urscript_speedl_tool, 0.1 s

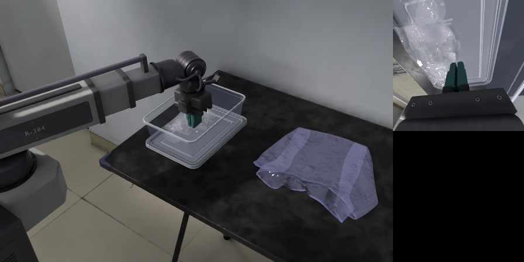R -53 831 1106, 0 100 0, 79 0 -61, 2. Camera 889, -4 62 79, 100 6 0

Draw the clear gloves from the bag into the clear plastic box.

speedl(in_tool([0.000, 0.000, 0.003, 0.00, 0.00, 0.00]), a=5)
rq_move(255)
